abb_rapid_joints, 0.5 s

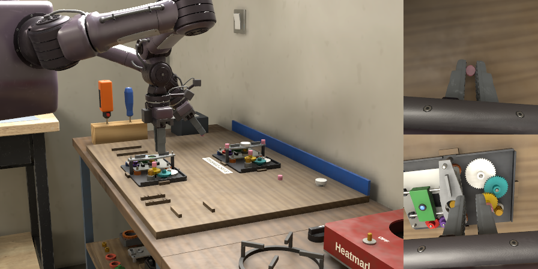R joints 110 45 -118 123 -71 3 7, 394 -172 98, 2 -1 -100, -36 -93 0, 13. L joints 88 12 -114 55 -34 4 -75, 724 16 61, 47 -34 -81, -59 -81 -1, 12. Torso joints 726. Base. Camera -500 -1308 487, 66 71 -24, 73 -68 -1
T_ROB_R: MoveAbsJ [109.7,44.7,-117.7,122.8,-71.3,3.0,6.7], vmax, fine, tool0;
T_ROB_R: g_MoveTo 12.6;
T_ROB_L: MoveAbsJ [88.4,12.1,-113.8,55.2,-33.9,3.9,-75.3], vmax, fine, tool0;
T_ROB_L: g_MoveTo 11.5;
Set_torso [725.9];
Set_base [0.0,0.0,0.0];

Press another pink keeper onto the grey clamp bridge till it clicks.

T_ROB_R: MoveAbsJ [112.2,55.4,-124.8,108.4,-68.8,-0.7,-13.6], vmax, fine, tool0;
T_ROB_R: g_MoveTo 41.7;
T_ROB_L: MoveAbsJ [92.6,23.1,-111.1,90.6,-38.0,-13.7,-66.9], vmax, fine, tool0;
T_ROB_L: g_MoveTo 0.4;
Set_base [-0.1,0.0,0.0];
